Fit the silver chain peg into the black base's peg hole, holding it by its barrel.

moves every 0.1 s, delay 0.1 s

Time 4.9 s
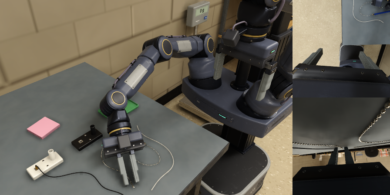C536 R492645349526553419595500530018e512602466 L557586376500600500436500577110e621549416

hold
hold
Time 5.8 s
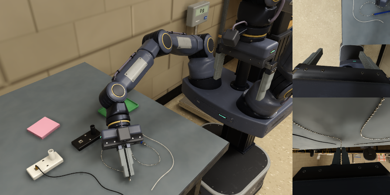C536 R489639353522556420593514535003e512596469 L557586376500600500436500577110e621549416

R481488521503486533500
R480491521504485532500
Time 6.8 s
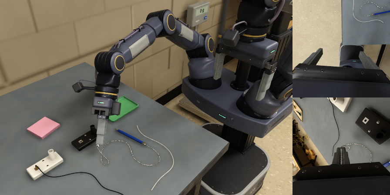C536 R467632374487579440497560580003e515580477 L557586376500600500436500577110e621549416

R480501520515480525500
R480503519516479524500
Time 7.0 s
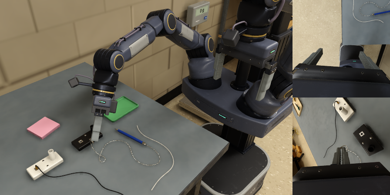C536 R462632378480582446473549583003e515580477 L557586376500600500436500577110e621549416

R482505517517479522500
R483507516517481520500
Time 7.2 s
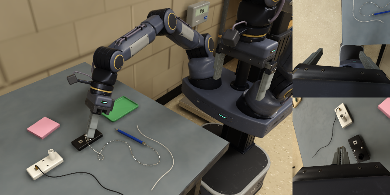C536 R458633382473583452452532582003e516579477 L557586376500600500436500577110e621549416

R487507513515483517500
R491509510510489511500
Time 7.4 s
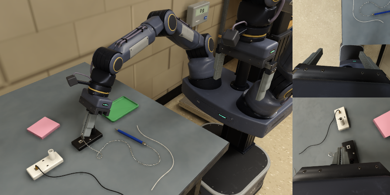C536 R454635386467585458437513577003e516580476 L557586376500600500436500577110e621549416

R494510507505495505500
R497507504
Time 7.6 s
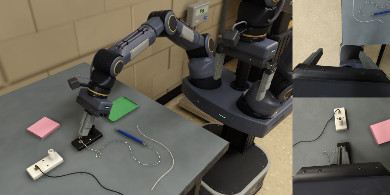C536 R452636388463585462429500571003e516580476 L557586376500600500436500577110e621549416

R499503502
R501500501
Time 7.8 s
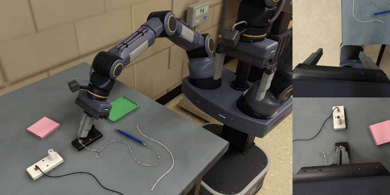C536 R451638388462585463428499570003e516581476 L557586376500600500436500577110e621549416

hold
hold
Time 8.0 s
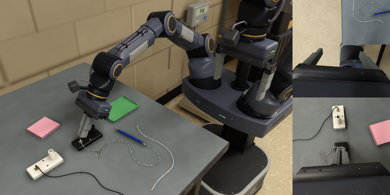C536 R451639388462585463429499570003e516581476 L557586376500600500436500577110e621549416

hold
R500500501
R499502501
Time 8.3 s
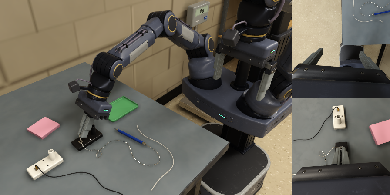C536 R451639388462585463429499570003e516581476 L557586376500600500436500577110e621549416

R499503500
R500503500
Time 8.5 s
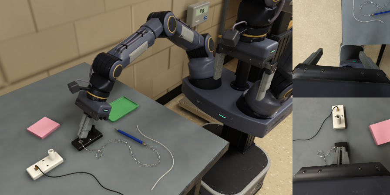C536 R451639388462585463429499570003e516581476 L557586376500600500436500577110e621549416

R501502501
R501502502
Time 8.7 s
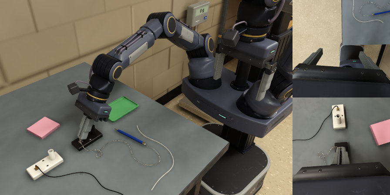C536 R451640388462585463429499570003e515581476 L557586376500600500436500577110e621549416

R501501501
R500502501
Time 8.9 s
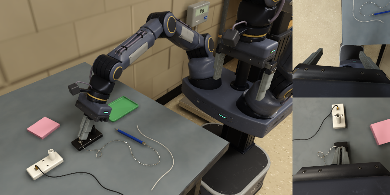C536 R451641388462585463429499570003e515581476 L557586376500600500436500577110e621549416

R500503501
R501505501
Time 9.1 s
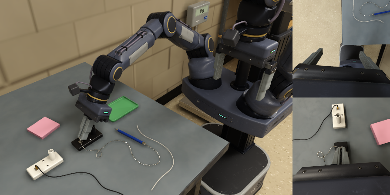C536 R451641388462585463429499570003e515581476 L557586376500600500436500577110e621549416

R501505501
R501506501
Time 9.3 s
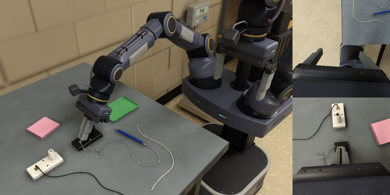C536 R451642388462585463429499570003e515581476 L557586376500600500436500577110e621549416

R501507501
R500499501500500500500
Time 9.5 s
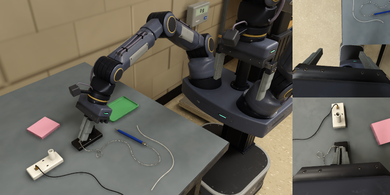C536 R451642388462584462429499570004e515581476 L557586376500600500436500577110e621549416

hold
hold
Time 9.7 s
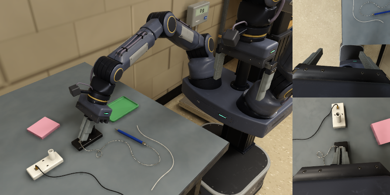C536 R451642388462584462429499570004e515581476 L557586376500600500436500577110e621549416

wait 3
R500499501501500500510
R500499501501500500508
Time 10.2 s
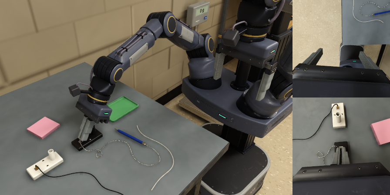C536 R451642388462585462429499570004e515581476 L557586376500600500436500577110e621549416

hold
R501500501
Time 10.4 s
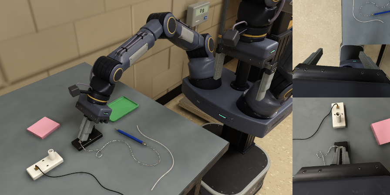C536 R451642388462585463429498570005e515582475 L557586376500600500436500577110e621549416

hold
R500498500
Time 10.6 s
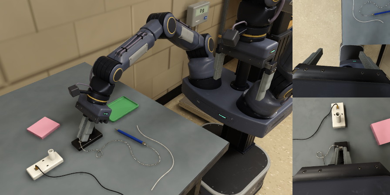C536 R451642388462585463429498570011e515582475 L557586376500600500436500577110e621549416

R498497498
R497496498
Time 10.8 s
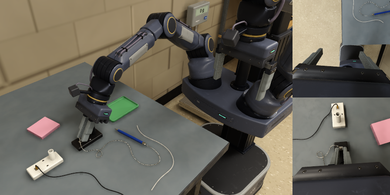C536 R451642388462585463429498570012e515582475 L557586376500600500436500577110e621549416

R498496498
R498496498
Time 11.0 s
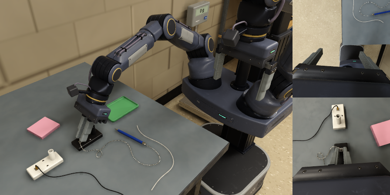C536 R450641387462585463429498570012e515583474 L557586376500600500436500577110e621549416

R497496498
R498497498
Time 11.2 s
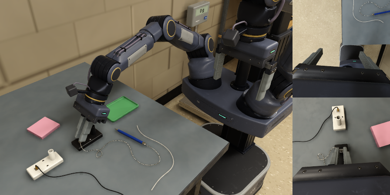C536 R449640387462585463429498570012e515584474 L557586376500600500436500577110e621549416

R499498499
hold
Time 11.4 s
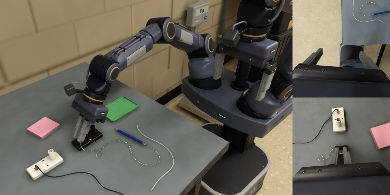C536 R449640386462585463429498570012e515586473 L557586376500600500436500577110e621549416

hold
R501499501500500500489
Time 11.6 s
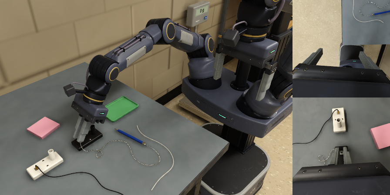C536 R448640386462585463429498570012e515586473 L557586376500600500436500577110e621549416

hold
hold
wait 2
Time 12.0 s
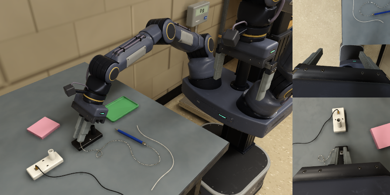C536 R448640386462585463429498570006e515586473 L557586376500600500436500577110e621549416

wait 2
R500501501
R500504501
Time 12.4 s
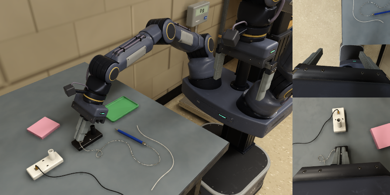C536 R449640386462585463429498570003e515586473 L557586376500600500436500577110e621549416

R500506501
R500508501
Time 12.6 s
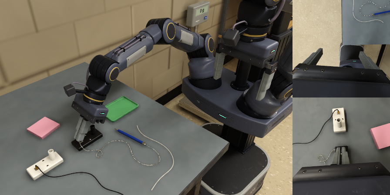C536 R449640386462585463429498570003e515586473 L557586376500600500436500577110e621549416

R500510501
R500512501
